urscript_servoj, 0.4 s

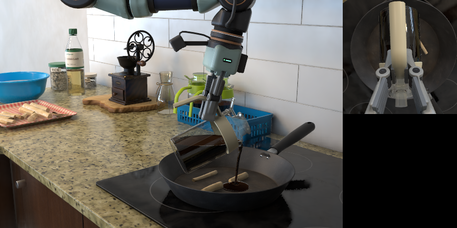R joints 51 47 45 -6 -105 -25, 321 -434 169, -21 11 -97, 46 89 0, 8. Torso joints 588. Base. Camera -291 -1078 390, 61 75 -24, 78 -63 -1
servoj([0.8927, 0.8245, 0.7876, -0.0984, -1.8301, -0.4338])
rq_move(234)
set_torso([0.588])
set_base([0.000, 0.000, 0.0000])

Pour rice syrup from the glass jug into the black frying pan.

servoj([0.8939, 0.8309, 0.7841, -0.0997, -1.8345, -0.4358])
rq_move(255)
